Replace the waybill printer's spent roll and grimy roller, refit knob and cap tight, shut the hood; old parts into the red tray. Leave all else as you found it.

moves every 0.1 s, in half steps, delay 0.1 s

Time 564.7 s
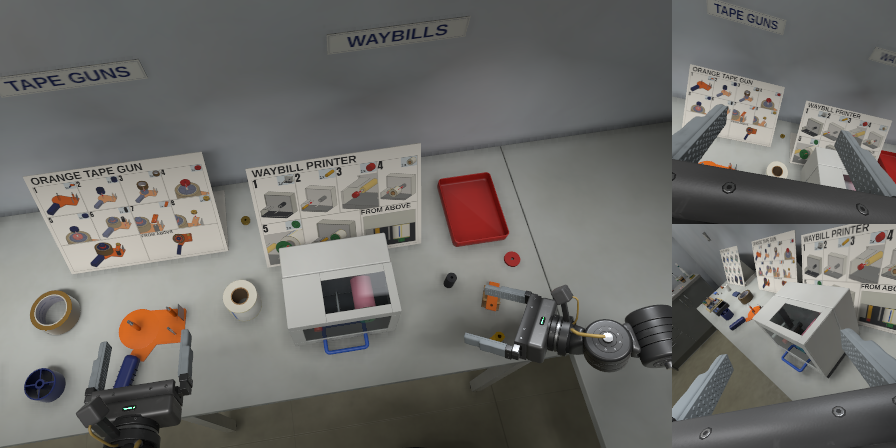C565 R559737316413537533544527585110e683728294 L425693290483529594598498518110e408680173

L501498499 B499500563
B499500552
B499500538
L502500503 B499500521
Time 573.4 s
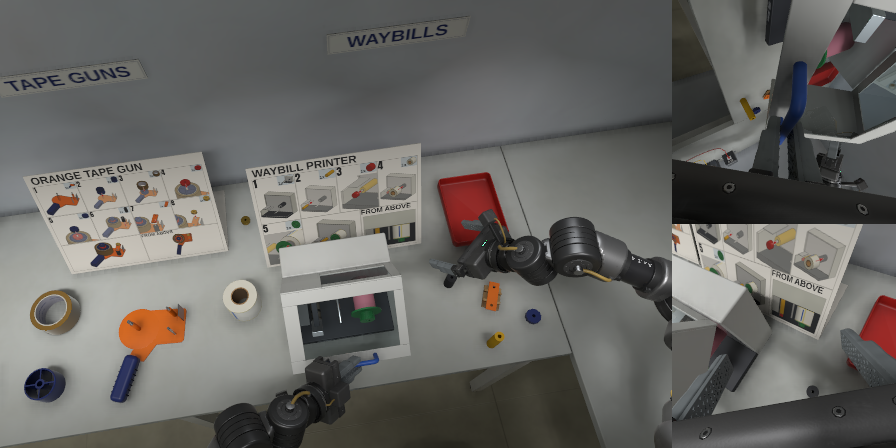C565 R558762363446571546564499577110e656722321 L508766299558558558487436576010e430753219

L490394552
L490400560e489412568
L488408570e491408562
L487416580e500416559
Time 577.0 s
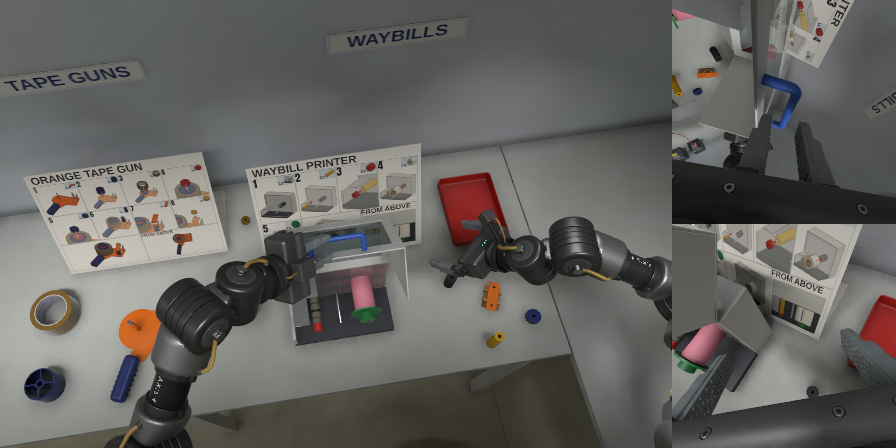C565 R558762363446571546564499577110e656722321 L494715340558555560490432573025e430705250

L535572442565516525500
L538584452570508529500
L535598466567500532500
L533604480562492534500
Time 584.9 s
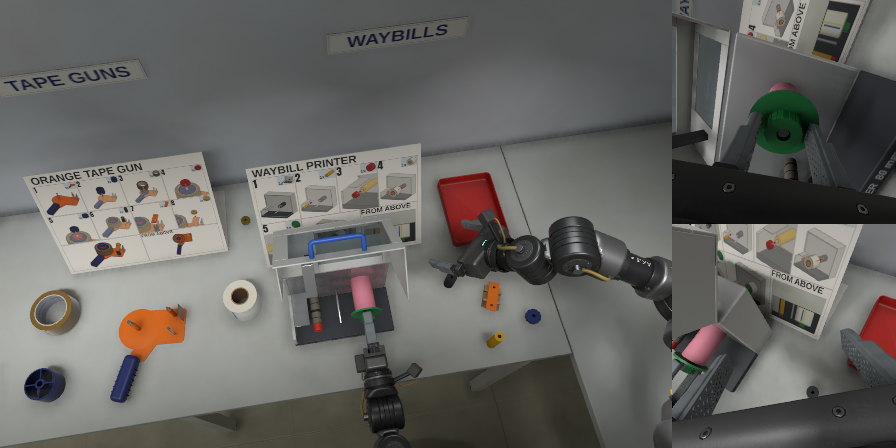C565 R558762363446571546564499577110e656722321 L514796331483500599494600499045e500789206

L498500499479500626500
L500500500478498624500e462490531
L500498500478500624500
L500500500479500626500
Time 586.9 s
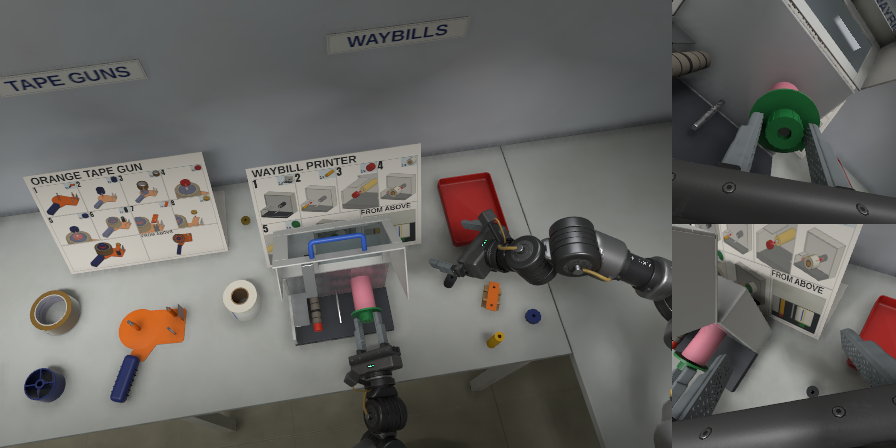C565 R558762363446571546564499577110e656722321 L514796331483500599582445514035e478777231

L500500500500500500468
hold
L500500500500500494500
L500500500504500470500
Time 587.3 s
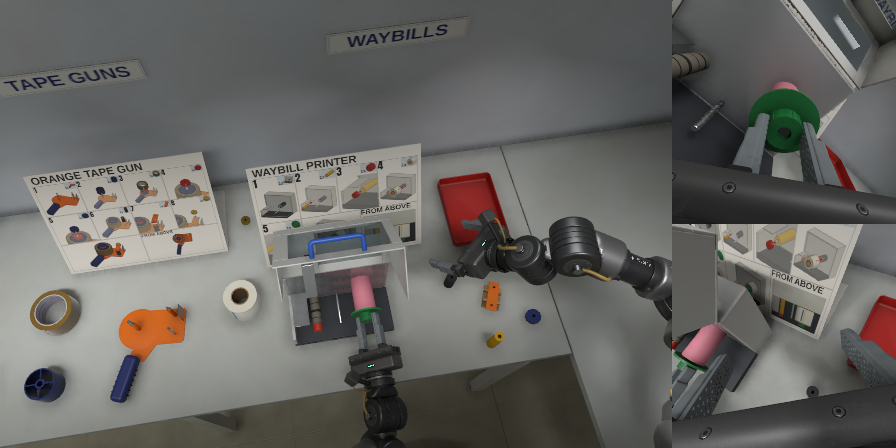C565 R558762363446571546564499577110e656722321 L514796331483500599582445514031e478777231

L500500500510500440500
L500500500515500410500
L501500498518500388500
L499500497522500378500e515518469
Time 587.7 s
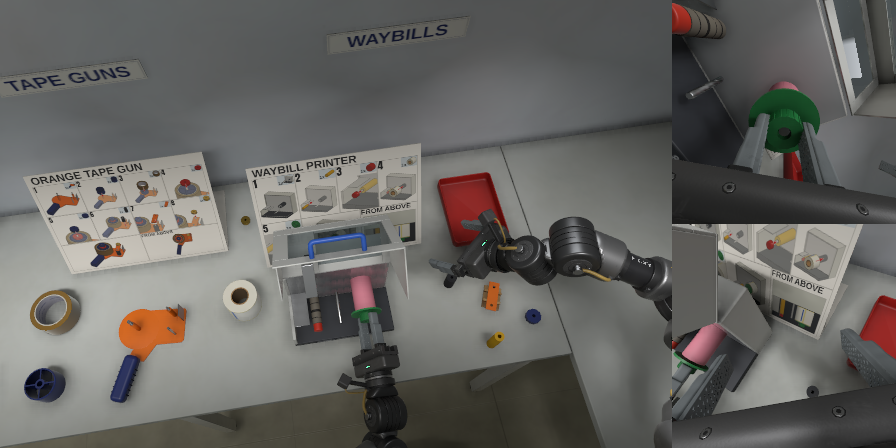C565 R558762363446571546564499577110e656722321 L514796331483500599548413508031e479779228

L499502497520500376500
L499502497520500376500
L499502497520500376500e522518467
L499502497521500374500
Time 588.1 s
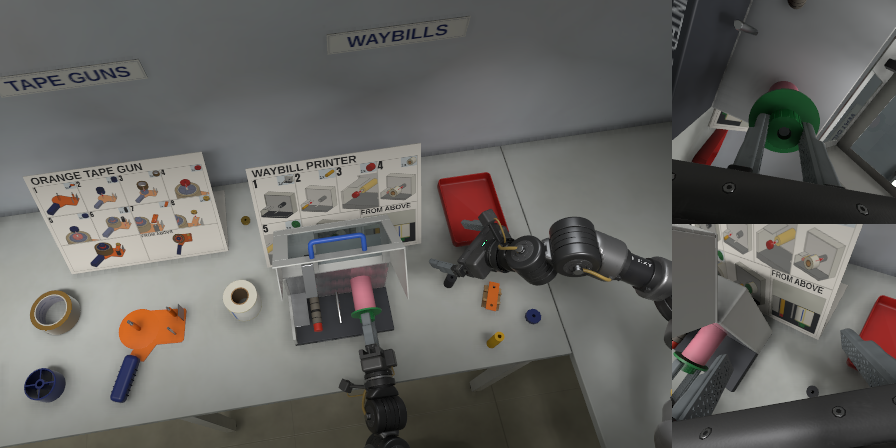C565 R558762363446571546564499577110e656722321 L514796331483500599463407494030e482783222

L499502497520500376500
L501502498520500376500e528516468
L501502498520500376500
L501502498522500376500
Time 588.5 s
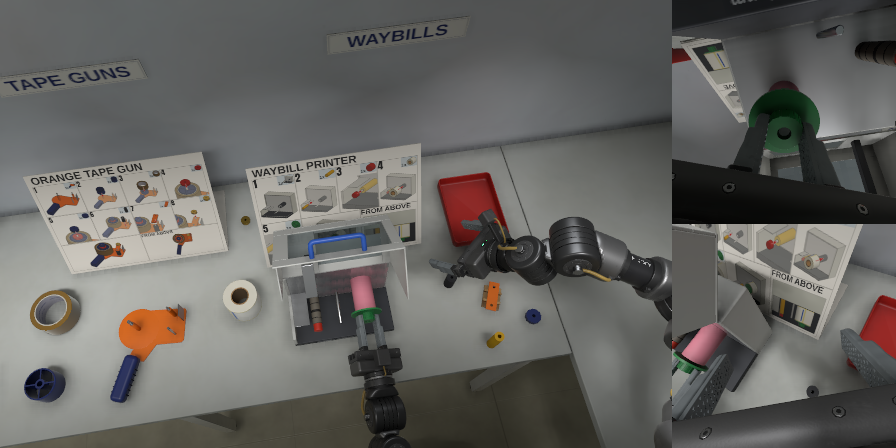C565 R558762363446571546564499577110e656722321 L514796331483500599406470484030e488786215

L501502498521500374500e536512470
L501502498521500374500
L501502498520500376500
L501502496520500376500e543506473
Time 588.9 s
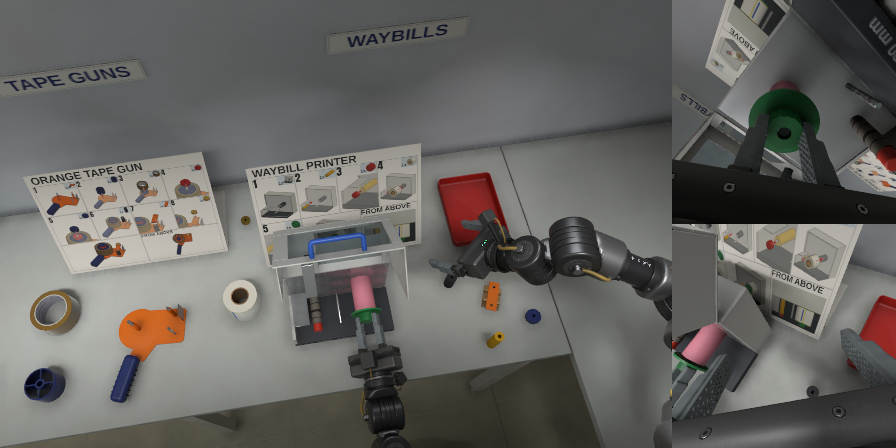C565 R558762363446571546564499577110e656722321 L514796331483500599418556486030e495788209

L501502496521500374500
L501502496521500374500
L503500497520500376500e548502479
L503500497522500376500e538500484
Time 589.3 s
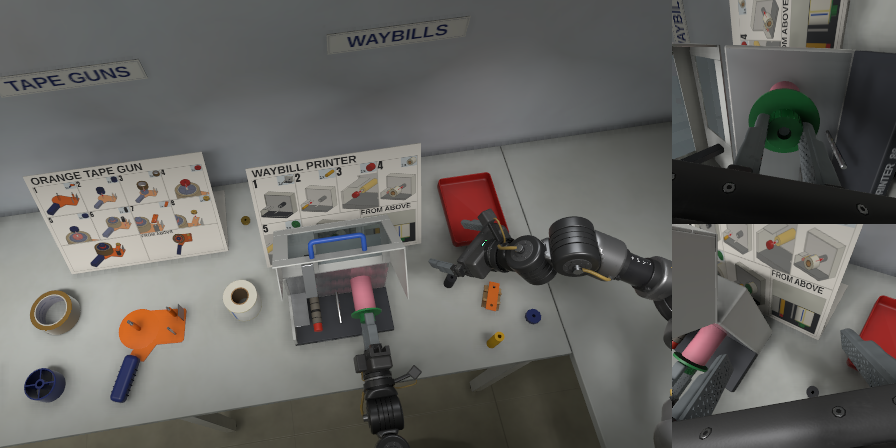C565 R558762363446571546564499577110e656722321 L514796331483500599492600498030e504789204

L503500497521500380500e523500489
L501500496518500394500e508500494
L501500496515500416500
L501500496508500452500
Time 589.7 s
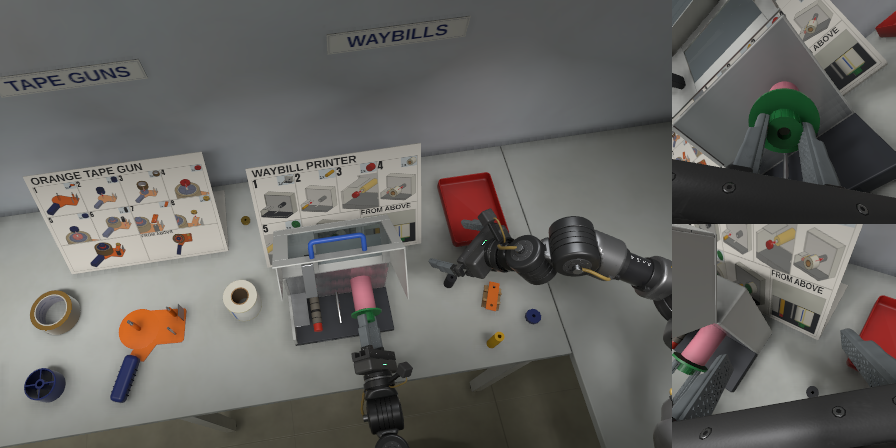C565 R558762363446571546564499577110e656722321 L514796331483500599565576511030e509789202

L501500496504500482500
hold
L501498496500500500500
hold
hold
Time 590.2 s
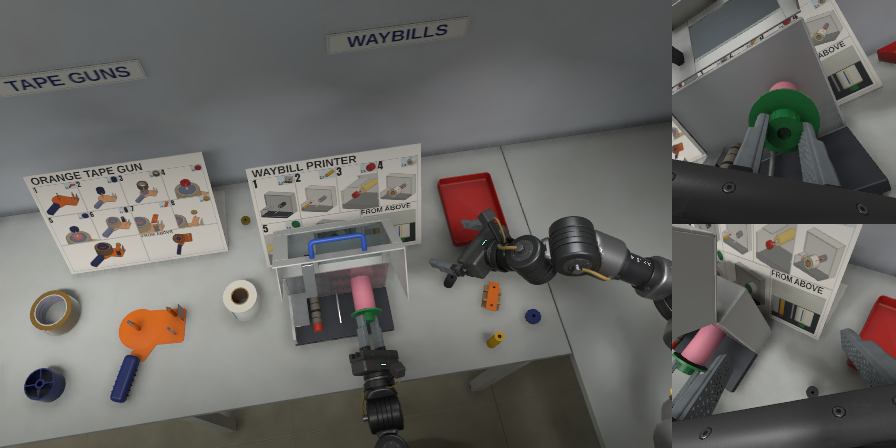C565 R558762363446571546564499577110e656722321 L514796331483500599575565513030e511789201

L501498498500500500514
L501498498500500506500e492500504
L501500498496500530500e483500507
L501500498490500560500
L500500500483500591500
L501498503482500612500e455500520
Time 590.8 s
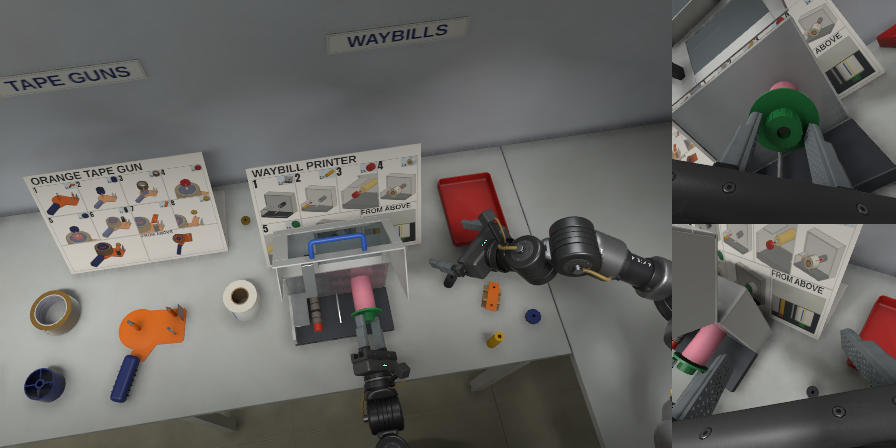C565 R558762363446571546564499577110e656722321 L514796330483500599560579510044e508789202

L500500500480500622500
L500500500478500624500
L500500500478500624500e456494529
L500500500478500624500
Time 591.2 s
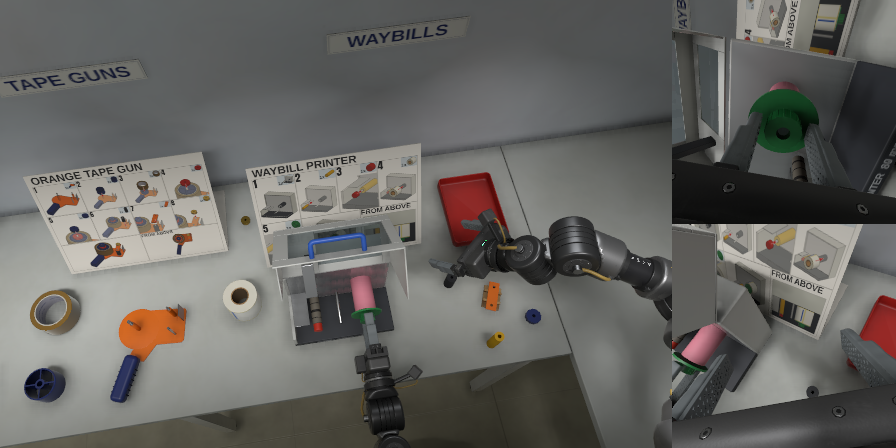C565 R558762363446571546564499577110e656722321 L514796330483500599482598497044e499789206

L500500500480500624500
L500500500480500624500e463490532
L500500500479500626500
L500500500478500624500
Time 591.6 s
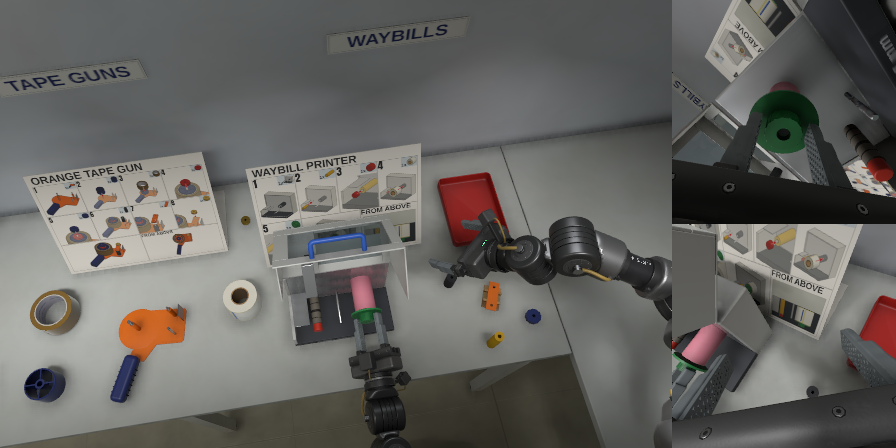C565 R558762363446571546564499577110e656722321 L514796330483500599413548485044e491787212

L500500500478498624500e471484534
L500500500480498624500
L499500502480500624500
L500500500478500624500
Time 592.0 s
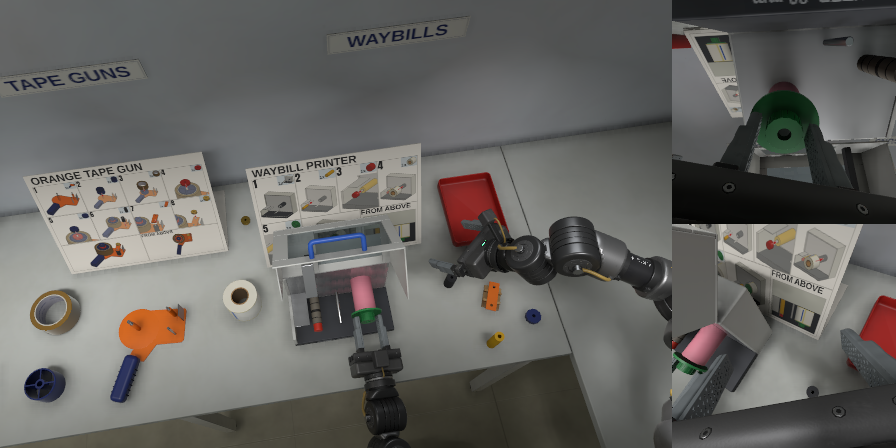C565 R558762363446571546564499577110e656722321 L514796330483500599409462484044e484784219

L500500500478500624500e477480534
L500500500478500624500
L499498502479500626500
L500500500480500624500e487482531
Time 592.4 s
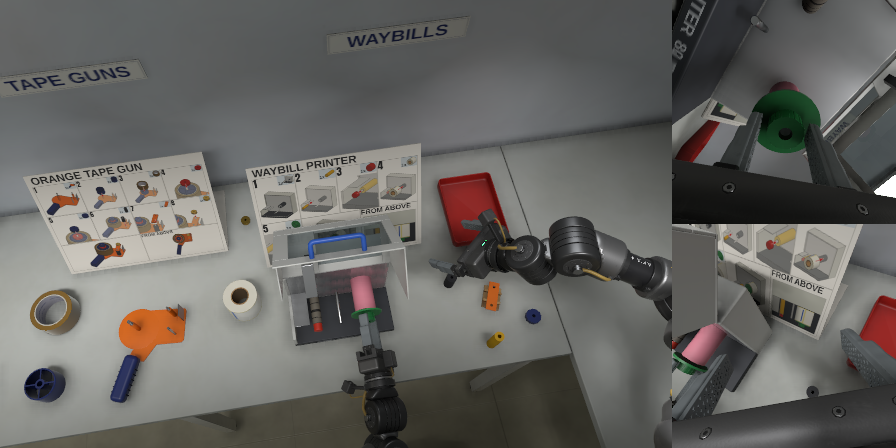C565 R558762363446571546564499577110e656722321 L514796331483500599472404496044e480781225

L500500500479500626500
L500500500479500620500e495490515
L500498500483500604500e502500501
L501498498486500582460
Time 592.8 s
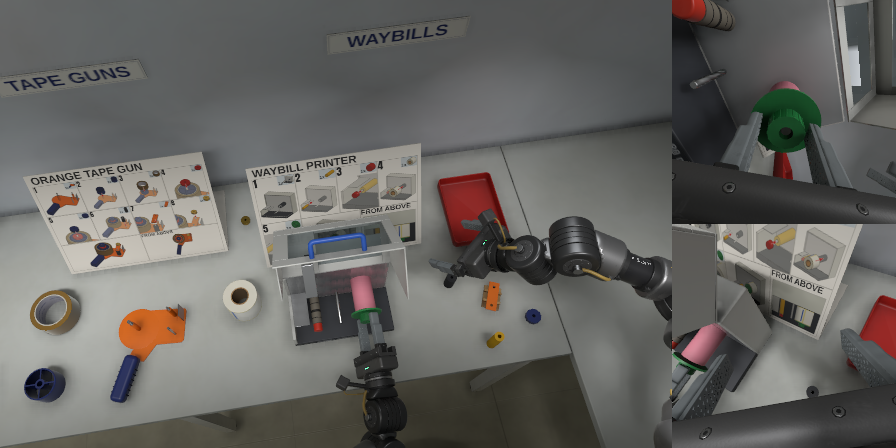C565 R558762363446571546564499577110e656722321 L514796331483500599556418510044e478777230

L501500498492500548460
L500500500498500518460
L499500502499500502466
L499500502500500494500
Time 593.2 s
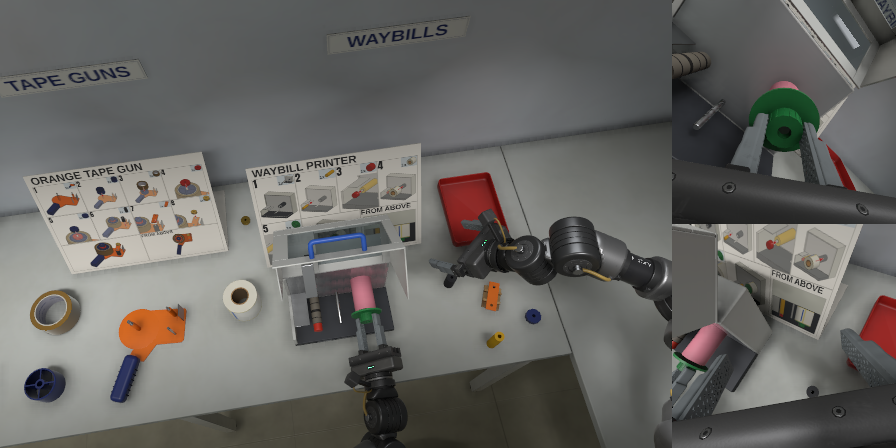C565 R558762363446571546564499577110e656722321 L514796330483500599583446514033e478777231

L499500502506500470500
L499500502510500440500
L500500500515500408500
L500500500519500386500
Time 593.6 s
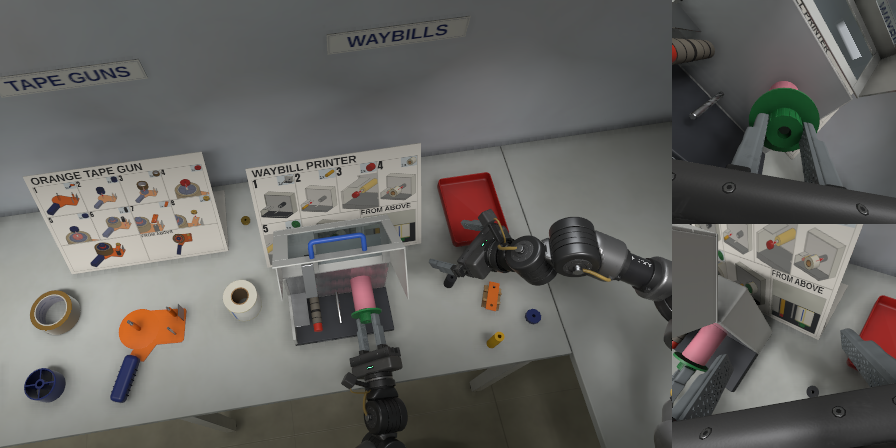C565 R558762363446571546564499577110e656722321 L514796330483500599570430512032e478778229

L498500499522500378500
L498500499520500376500
L498502499520500376500e521518469
L498502499520500376500
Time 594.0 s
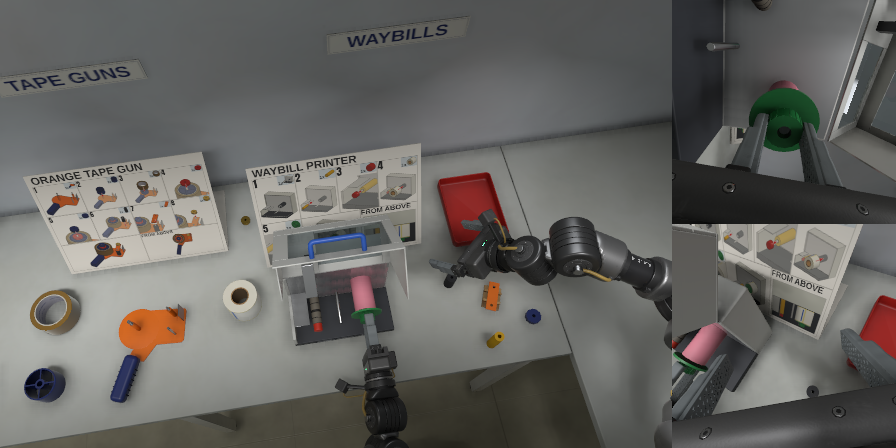C565 R558762363446571546564499577110e656722321 L514796330483500599495400499032e482783222

L498502499520500376500
L498502499521500374500e528516469
L500502500520500376500
L500502500520500376500
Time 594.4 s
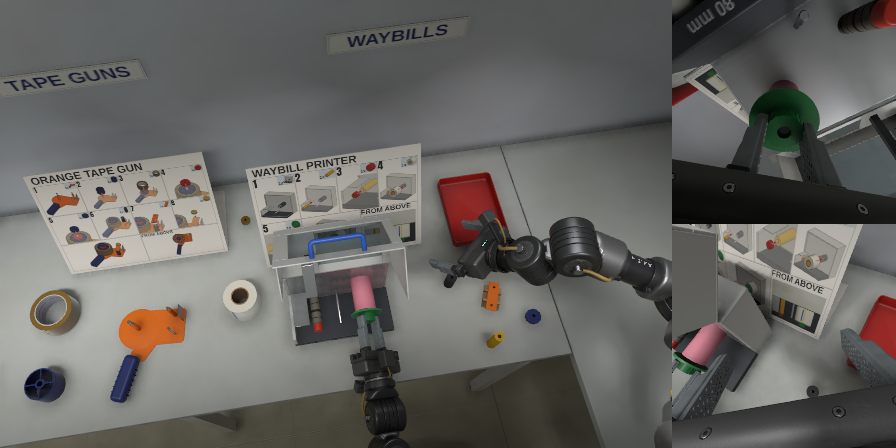C565 R558762363446571546564499577110e656722321 L514796330483500599420441486032e487786215

L500504500520500376500e536512470
L500504500520500376500
L500504500521500374500
L500502500520500376500e541506474
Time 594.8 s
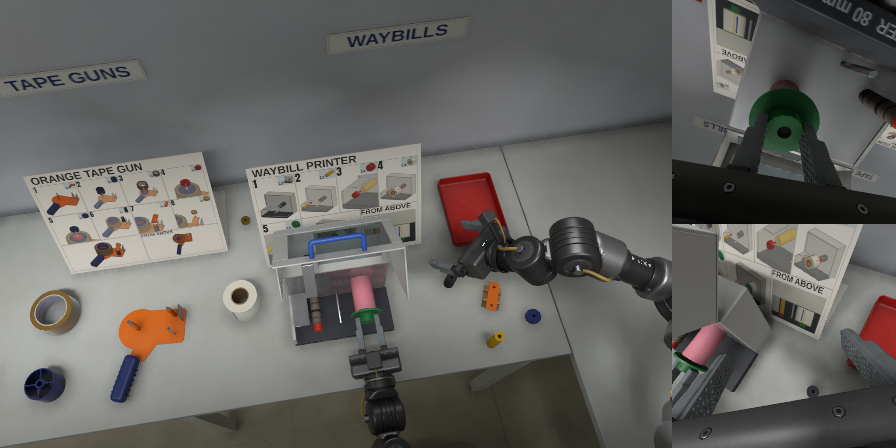C565 R558762363446571546564499577110e656722321 L514796330483500599405526484032e494788209

L503502499520500376500
L503502499520500376500
L503502499520500376500e546502478
L503502499522500376500
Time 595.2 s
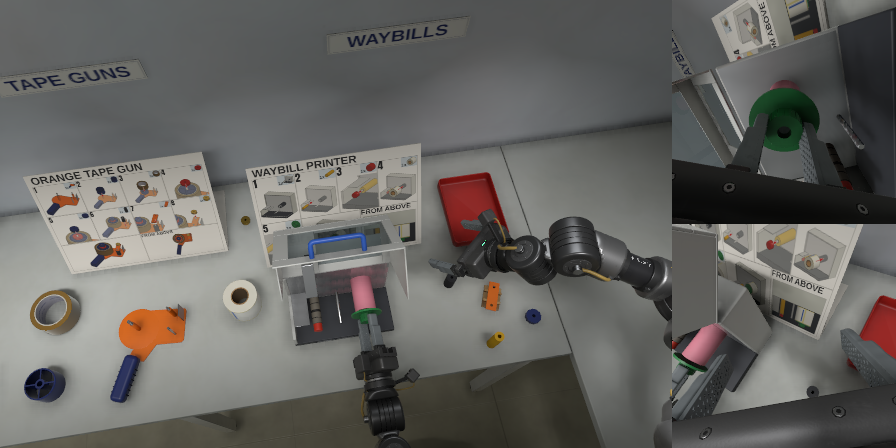C565 R558762363446571546564499577110e656722321 L514796330483500599460591493032e503789204

L503500499523500374500e532500486
L503500499522500378500e515500493
L503500499518500394500e506500496
L503500499516500419500e505500498
